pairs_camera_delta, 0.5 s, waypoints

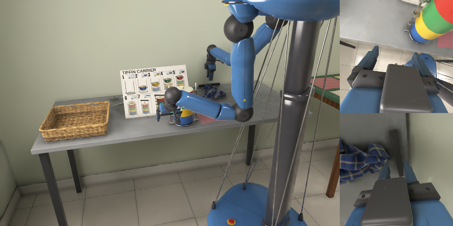R 305 -272 2073, 1 81 58, -21 -57 80, 40. L -10 21 1394, -10 44 89, 98 -12 17, 94. Base. Camera 715, -4 -91 -42

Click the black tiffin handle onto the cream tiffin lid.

R: position x=+4 y=+51 z=+44 rotation rx=+0.2 ry=-0.2 rz=+0.5 grip=-4 | L: position x=+0 y=+0 z=+0 | base forward=+0 left=+0 turn_left=+0.0
